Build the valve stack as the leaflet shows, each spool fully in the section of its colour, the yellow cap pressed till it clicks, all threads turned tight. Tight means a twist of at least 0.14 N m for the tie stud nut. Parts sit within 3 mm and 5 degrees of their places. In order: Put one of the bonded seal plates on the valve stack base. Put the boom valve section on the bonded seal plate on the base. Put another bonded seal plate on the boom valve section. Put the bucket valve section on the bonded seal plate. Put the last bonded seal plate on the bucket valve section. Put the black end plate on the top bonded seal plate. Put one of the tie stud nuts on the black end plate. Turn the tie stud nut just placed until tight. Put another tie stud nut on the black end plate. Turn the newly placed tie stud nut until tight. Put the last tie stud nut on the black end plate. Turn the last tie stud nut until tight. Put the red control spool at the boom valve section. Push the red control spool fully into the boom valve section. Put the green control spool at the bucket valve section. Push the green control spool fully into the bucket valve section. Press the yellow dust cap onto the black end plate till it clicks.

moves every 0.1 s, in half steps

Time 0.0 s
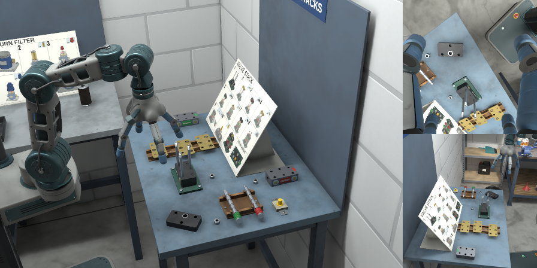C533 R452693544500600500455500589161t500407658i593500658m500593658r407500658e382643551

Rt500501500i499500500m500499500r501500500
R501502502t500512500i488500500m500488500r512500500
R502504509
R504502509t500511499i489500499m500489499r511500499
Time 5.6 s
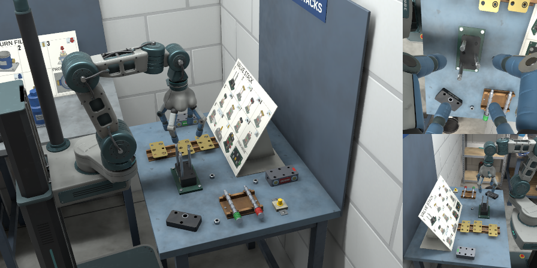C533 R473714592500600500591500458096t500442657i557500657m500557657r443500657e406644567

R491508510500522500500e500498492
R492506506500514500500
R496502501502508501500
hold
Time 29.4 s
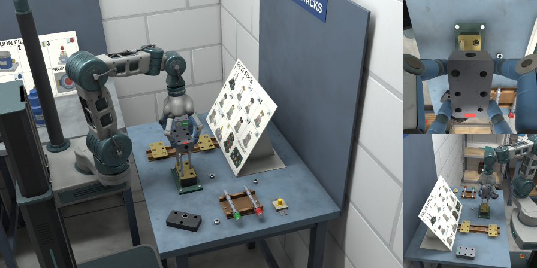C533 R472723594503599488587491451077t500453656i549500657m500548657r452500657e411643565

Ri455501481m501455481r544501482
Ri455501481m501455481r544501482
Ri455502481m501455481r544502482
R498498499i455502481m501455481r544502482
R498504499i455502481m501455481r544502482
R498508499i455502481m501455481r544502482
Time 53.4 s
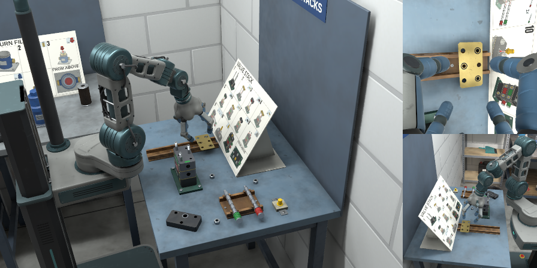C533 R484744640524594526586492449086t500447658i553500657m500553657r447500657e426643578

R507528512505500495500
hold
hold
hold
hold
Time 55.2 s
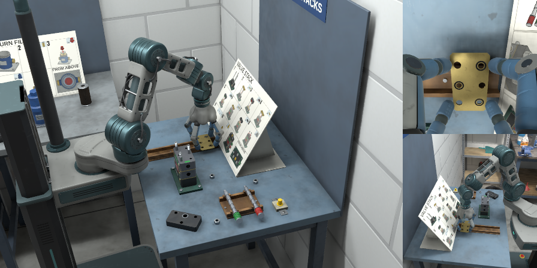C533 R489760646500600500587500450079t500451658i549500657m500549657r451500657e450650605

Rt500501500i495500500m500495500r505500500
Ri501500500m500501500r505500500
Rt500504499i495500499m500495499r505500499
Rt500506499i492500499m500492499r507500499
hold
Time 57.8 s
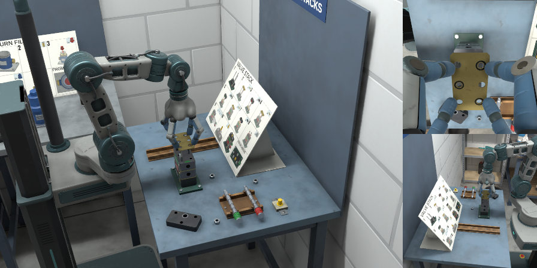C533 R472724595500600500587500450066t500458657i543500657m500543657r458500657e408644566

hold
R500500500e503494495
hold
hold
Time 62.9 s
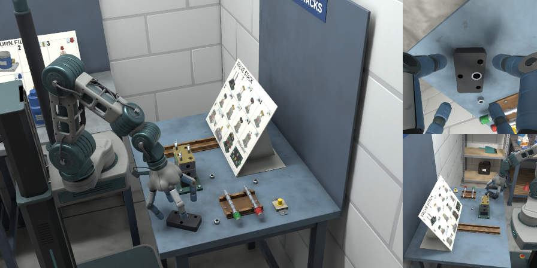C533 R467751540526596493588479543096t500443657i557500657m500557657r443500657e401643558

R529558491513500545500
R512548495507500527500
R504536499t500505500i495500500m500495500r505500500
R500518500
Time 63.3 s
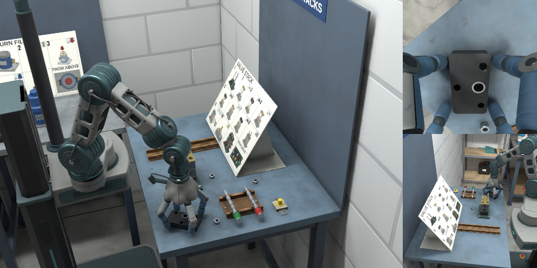C533 R472763538500600500591500542094t500444657i556500658m500557657r444500657e422648553

R498506499500500500500t500505500i495500500m500495500r505500500
R500500500t500505500i495500500m500495500r505500500
Rt500505500i495500500m500495500r505500500
Rt500501500i500500499m500500499r501500500
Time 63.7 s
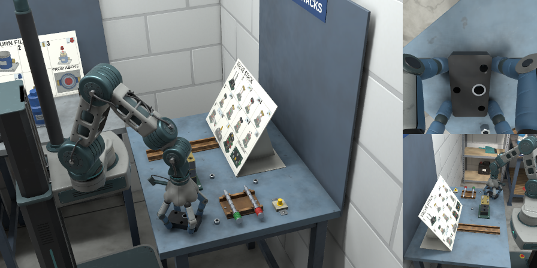C533 R472764538500600500591500542084t500449658i552500658m500552658r449500658e422649553

Rt500511498i483500497m500483497r517500497
Rt500523493i465500489m500465489r534500489
Rt500532489i453500481m500453481r546500481
hold
Rt500529490
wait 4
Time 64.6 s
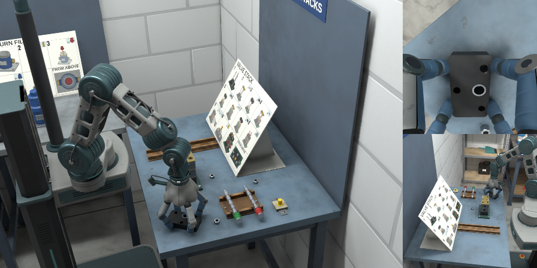C533 R472764538500600501591500542077t500452657i548500657m500548657r452500657e422649553

R499496502
hold
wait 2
R500468500498490499500
R501440502498478499500
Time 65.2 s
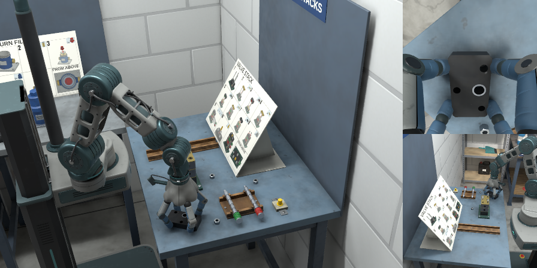C533 R472764539500600500590500543077t500452657i548500657m500548657r452500657e421648554

R499422510500460500500
R499414518499444502500
R501414527500436500500
R500420537500436500500
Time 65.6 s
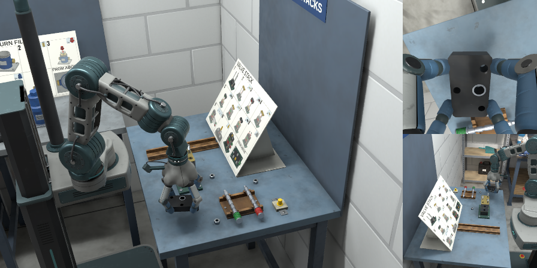C533 R472746542500600500568500574077t500452657i548500657m500548657r452500657e411644558

R500428546500436500500
R500434552499436502500
R501438558499436502500
R501442565500436500500
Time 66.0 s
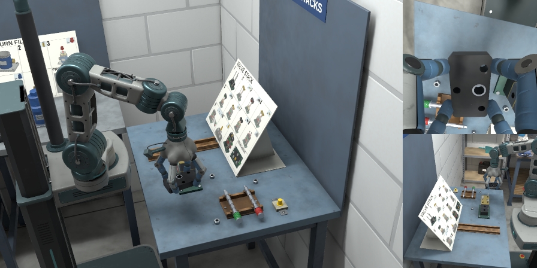C533 R472732553500600500527501596077t500452657i548500657m500548657r452500657e404643561

R500448568500436500500
R500454570502436501500
R499460572502436501500
R499464574500436500500
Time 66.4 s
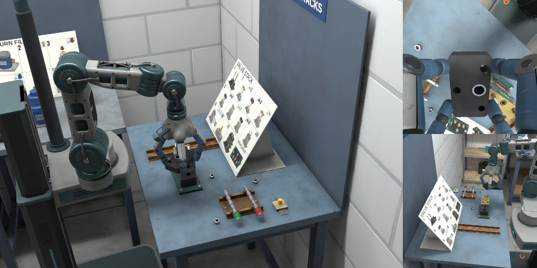C533 R472724565500600500485500599077t500452657i548500657m500548657r452500657e401642562

R500468577500436500500
R501474579500436500500
R501484579502438501500
R499496579501438502500
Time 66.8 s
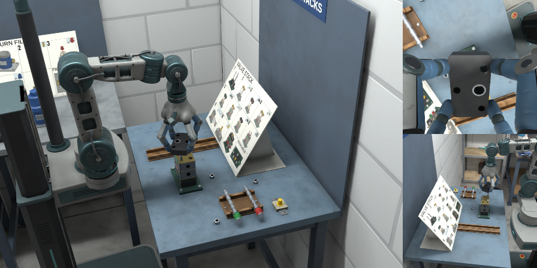C533 R472718584500600500437500578077t500452657i548500657m500548657r452500657e404642563

R499516566500440500500
R500532548500448500500
R498524522502470501500
R498506508502490501500
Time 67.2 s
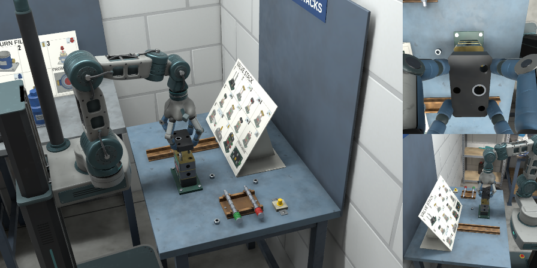C533 R472723594499600499414500551077t500452657i548500657m500548657r452500657e409642564

hold
hold
R501496498
hold
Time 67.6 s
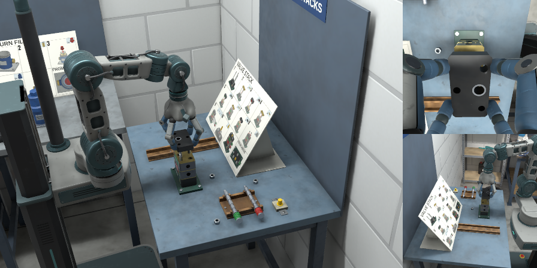C533 R472724594499600500414499550077t500452657i548500657m500548657r452500657e408642564

R500500500
R502508501
R502512501
R500510500
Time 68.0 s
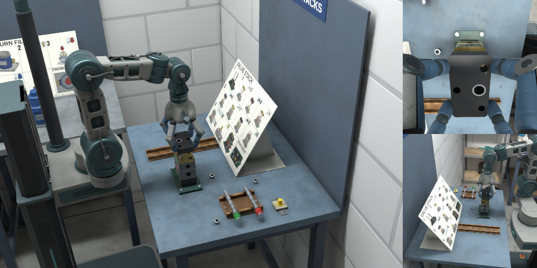C533 R472726594499600500414499550077t500452657i548500657m500548657r452500657e409642565

R500506500
R498506499
R500510500
R500516500
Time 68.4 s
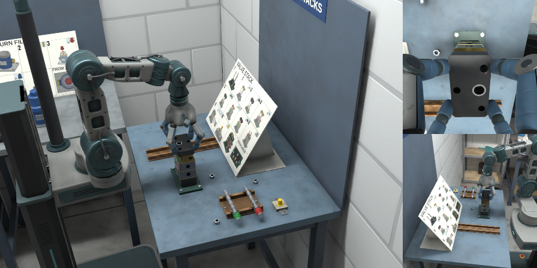C533 R472729594499600500414499550077t500452657i548500657m500548657r452500657e410642565

R500522500
R500528500
R500522500
R500510500
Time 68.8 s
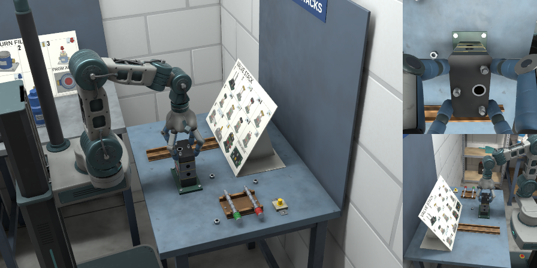C533 R472735594499600500414499550077t500452657i548500657m500548657r452500657e412642566

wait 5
R498498499
hold
hold
R500502500t500515496i476500493m500476493r524500493
Rt500499500i500500499m500499500r499500500
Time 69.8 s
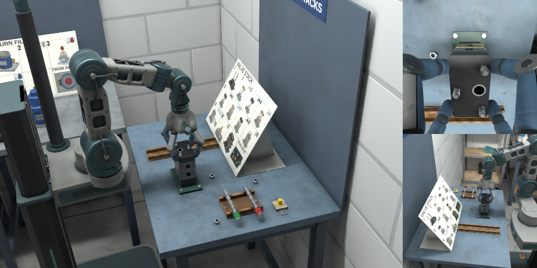C533 R472735594499600500414499550078t500452657i549500657m500549657r452500657e412642566

Rt500498500i502500500m500502500r498500500
Rt500497500i503500500m500503500r497500500
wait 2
R500482500t500499500i501500500m500501500r499500500
R499452502
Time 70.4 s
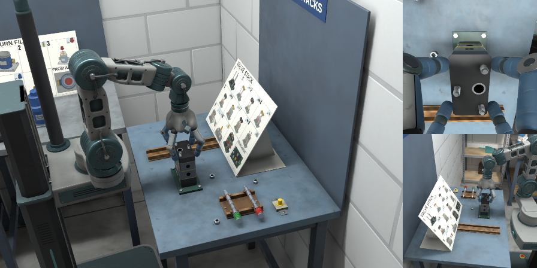C533 R472733594499600500414499550086t500448657i553500657m500553657r448500657e412642566

R514432508500498500500t500511499i483500497m500483497r517500497
R543434518500496500500t500523495i465500490m500465490r535500490
R571458528500496500500t500532490i454500481m500454481r546500481
R586490534500496500500t500502502i501500503m500501503r499500503
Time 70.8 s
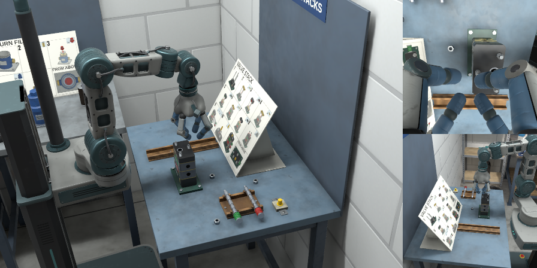C533 R482721598500600500413500548023t500475650i516500646m500516646r484500646e416642568

R581524528500496500500t500501506i505500509m500505509r495500509
R562552517t500500506i508500510m500508510r487500510
R538552506499498498500t500508502i503500504m500502504
R516528502t500504500i497500501m500497501r503500501
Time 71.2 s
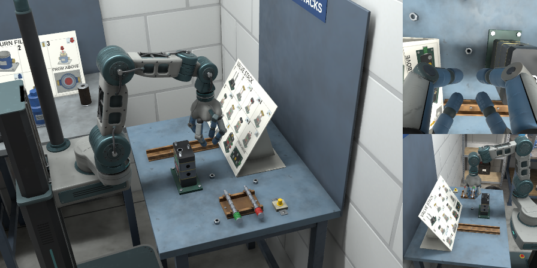C533 R494730601499600500412500547034t500474658i527500657m500527658r472500657e430644574

Rt500507497i488500496m500488496r512500496
Rt500516492i472500486m500472486r528500487
Rt500503499i496500498m500495498r504500498
R502520494t500494503i509500504m500510504r492500504
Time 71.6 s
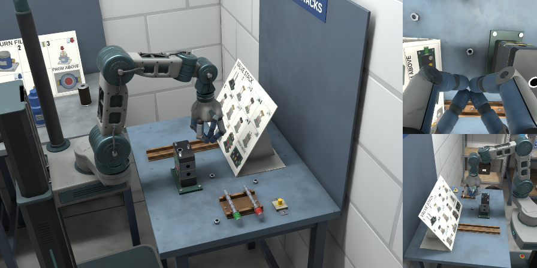C533 R494730601500600500412500547012t500483654i514500652m500513652r486500652e430644575

R505556483
R509586475i508500504
R509600475
R507600483
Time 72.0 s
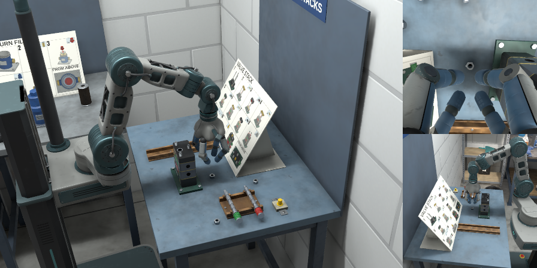C533 R495749597500600500412500547030t500476657i524500657m500524657r476500657e436646576

R503594488e543526510
R502578492e533524507
R499556496
R500534500
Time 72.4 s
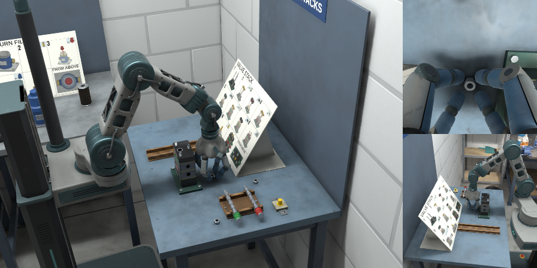C533 R496763595500600500412500547030t500476657i524500658m500525657r476500657e444651577

R499514502
hold
hold
Rt500504500i495500500m500496500r504500500
hold
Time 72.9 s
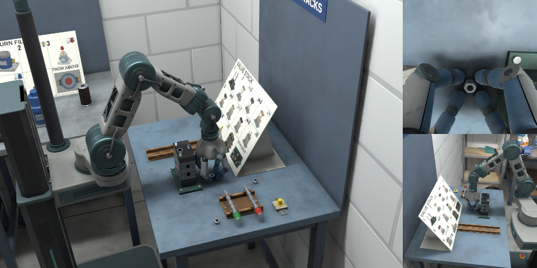C533 R496764596500600500412500547029t500476657i523500658m500524657r477500657e444651578

Rt500504500i495500500m500496500r504500500
Rt500504500i495500500m500496500r504500500
Rt500504500i495500500m500496500r504500500
Rt500504500i495500500m500496500r504500500
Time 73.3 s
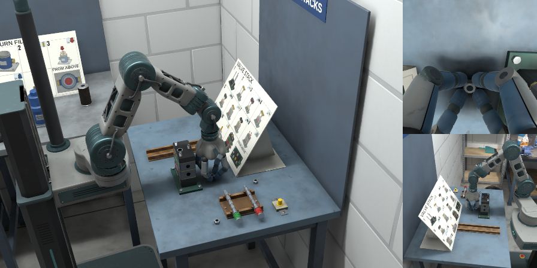C533 R496764596500600500412500547018t500482657i517500658m500519657r482500657e444651578

Rt500504500i499500500m500495500r499500500
Rt500501499i496500498m500497499r503500499
Rt500504497i490500495m500492495r509500495
Rt500508496i486500493m500487493r515500493
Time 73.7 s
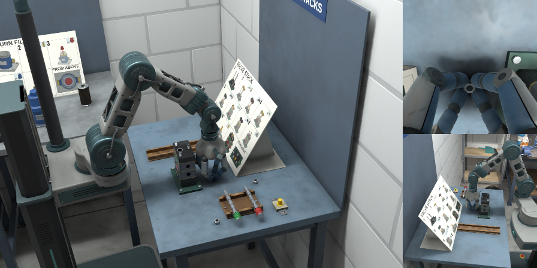C533 R496764596500600500412500547015t500483657i516500658m500517657r482500657e444651578

Rt500506497i489500494m500490495r511500495
hold
hold
R499474510500496500500t500506497i489500494m500490495
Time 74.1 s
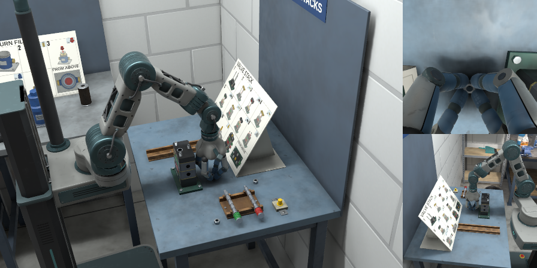C533 R496764596500600500412500547014t500484656i515500657m500517657r483500657e444651578

R496448524500494500500r511500494
R489432547500488500500i488500494m500489494r512500494
R483426564500484500500t500507497i487500494m500488494r513500494
R474418567499480502500t500508496i485500493m500487493r514500493
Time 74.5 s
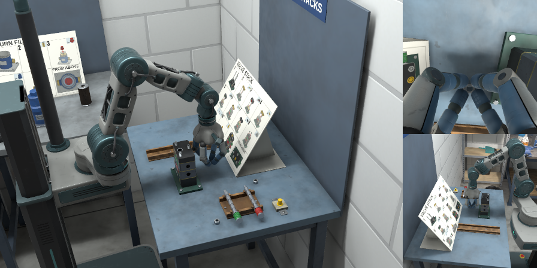C533 R494751604501600500408501539014t500484656i515500657m500516657r483500657e438647579

R464410557499480502500i485500492
R458406534502480501500
R452404510502480501500
R446410477499480502500
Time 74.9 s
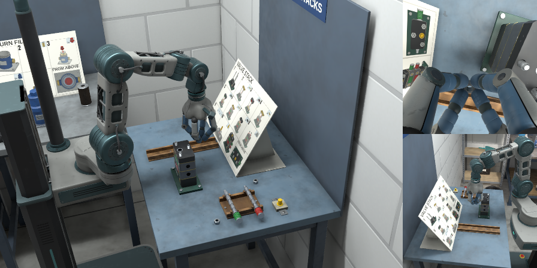C533 R485732612501600500403501525013t500484656i515500657m500516657r483500657e427643575

R445422452499480502500
R451446437499482502500
R461468436499486502500
R478486459499492502500
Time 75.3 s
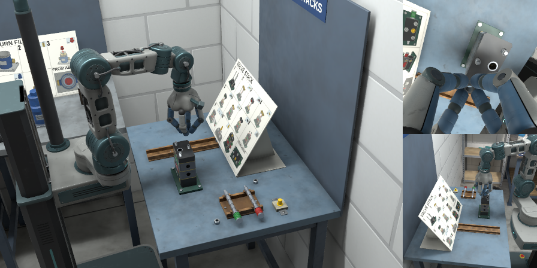C533 R475719601501600500401501513013t500484656i515500657m500516657r483500657e412642566

R492496483
hold
hold
R510522484
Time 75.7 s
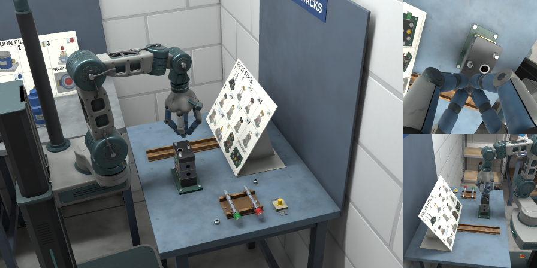C533 R474719599500600500401500512013t500484656i515500657m500516657r483500657e410642565

R519542474
R516544478
R506534491
R500524500
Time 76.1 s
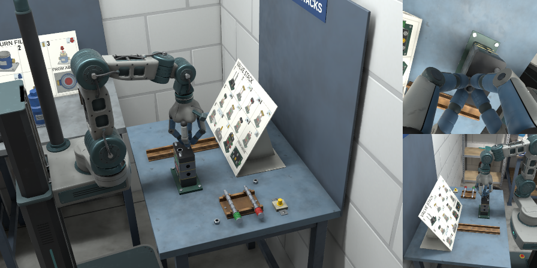C533 R477726595500600500401500512013t500484656i515500657m500516657r483500657e413642567

R502516501
R500508500
hold
hold
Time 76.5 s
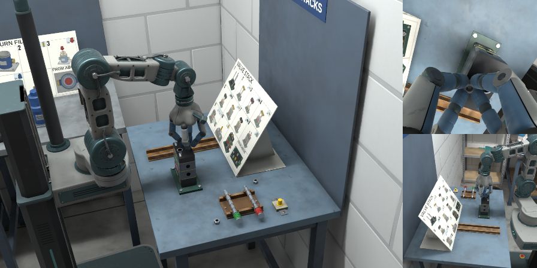C533 R477729595500600500401500512013t500484656i515500657m500516657r483500657e413642567

R498502501499542502500t500509496i483499491m499485492r517499491
R498502501499586502500t500512494i480499488m499481489r521499488
R498502501500606500500i479499488m499480489r522499488
R498502501500610500500m499480489
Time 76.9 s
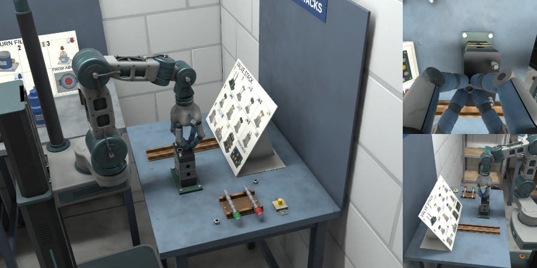C533 R477729595500600500418500557013t500484656i514500657m500516656r484500657e413642567

R498502501500610500500m499481489r521499488
R499502502499608502500
R499502502500608500500
R499502502500608500500
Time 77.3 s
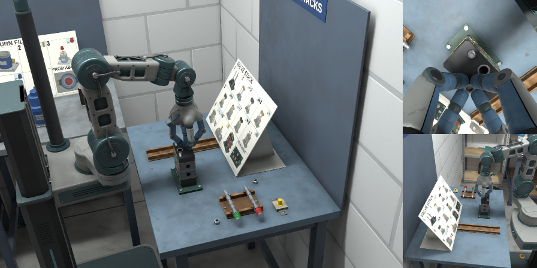C533 R476729595500600500473500596013t500484656i514500657m500516656r484500657e413642567

R499502502500608500500
R501502502500608500500
R501502502500608500500e505500497
R501502502502608501500i479499487m499481489r522499487
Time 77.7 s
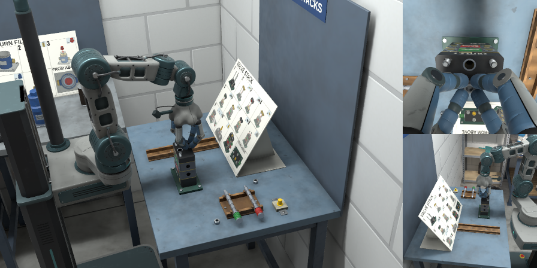C533 R476729595500600499557501582013t500484656i514500657m500516656r484500657e414642567

R501502502502608501500
R501502502500608500500i479499488m499480489r522499488
R502502501500608500500i479499488m499481489r522499487
R502502501500608500500i479499488m499481489r522499487
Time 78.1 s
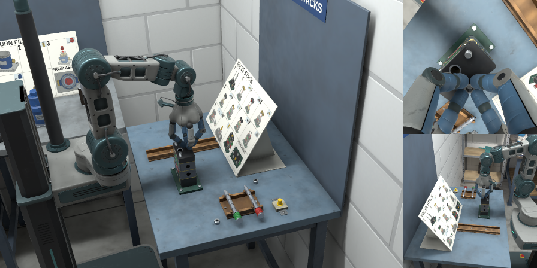C533 R476729596500600500599500517013t500484656i514500657m500516656r484500657e414642567

R502502501500608500500i479499488m499481489r522499487
R502502501501608498500i479499488m499481489r522499487
R502502501501608498500i479499488m499481489r522499487
R502502499500608500500i479499488m498481489r522499487
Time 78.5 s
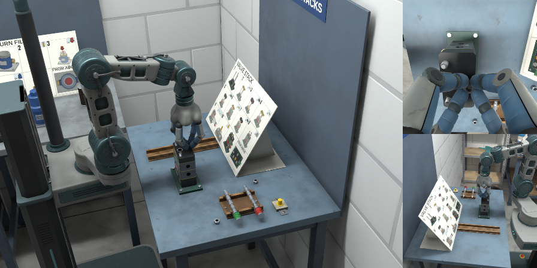C533 R477729596500600500582500442013t500484656i514500657m500516656r484500657e414643568

R502502499500608500500i479499488m498481489r522499487
R502502499500608500500i479499488m498481489r522499487e502500494
R501502498501608498500i479499488m498481489r522499487
R501502498501608498500i480499488m498481489r522499487
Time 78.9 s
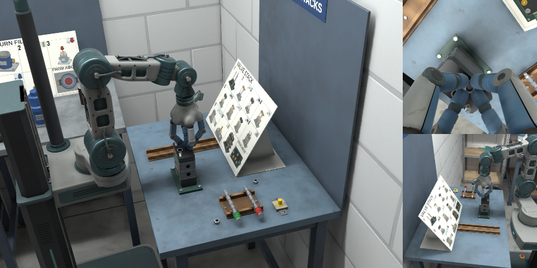C533 R477729595500600499527500404013t500484656i514500657m500516656r484500657e414643567

R501502498500608500500i479499487m498481489r522499487
R501502498500608500500i479499487m498481489r522499487
R501502498500608500500i479499488m498481489r522499487
R501502498500602500500t500509495i484499491m499485492r517499491
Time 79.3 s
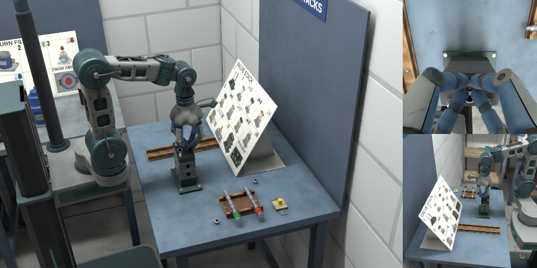C533 R477729595500600500442500418013t500484656i514500657m500516656r484500657e414643567

R498500499501570498500t500503498i495500497m500495497r506500497
R498500499501532498500t500499500i501500500m500501500r499500500
R500500500500496500500t500497500i503500500m500503500r497500500
R500500500499470502500t500496500i504500500m500504500r496500500
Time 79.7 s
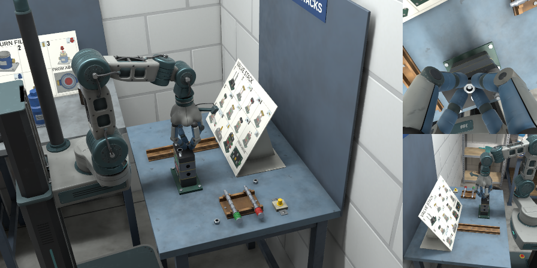C533 R477729595500600500421500438017t500482657i517500657m500518657r482500657e414643567

R500500500500436500500
R502500501500406500500
R500500500500392500500i504500500m500502500r499500500
R501500502500392500500t500498501m500502501r499500500
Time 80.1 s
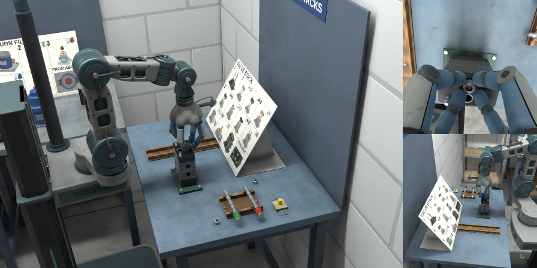C533 R477729595500600500470500405023t500479656i520500657m500521657r479500657e414643567

R499500502500392500500r498500500
R500500500500390500500
R500500500500390500500
R500500500500392500500
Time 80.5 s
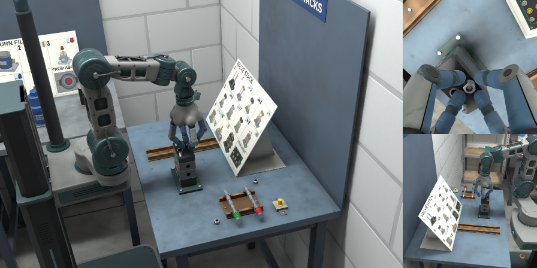C533 R477729595500600500547500412026t500477657i523500657m500523658r477500657e414643567

R500500500500392500500
R500500500500392500500
R498500499500390500500
R498500499500390500500
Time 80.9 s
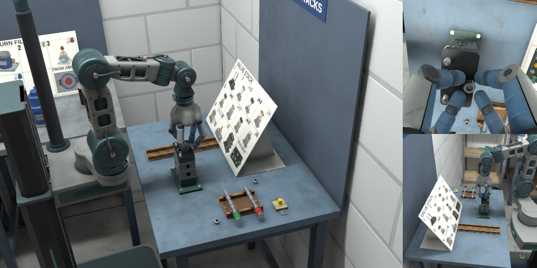C533 R477729595500600500592500462026t500477657i523500657m500523658r477500657e414643567

R500500500500392500500
R502500501500392500500
R500500500500390500500
R500500500498390499500
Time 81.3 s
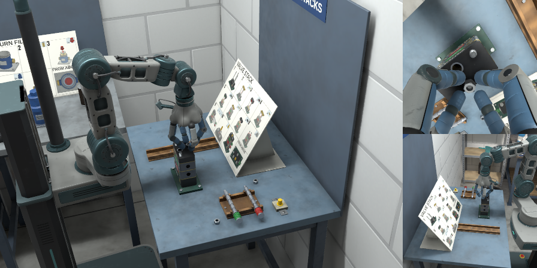C533 R477729595500600500592500539026t500477657i523500657m500523658r477500657e414643567

R500500500498392499500
R499500502500392500500
R500500500500392500500
R500500500500392500500
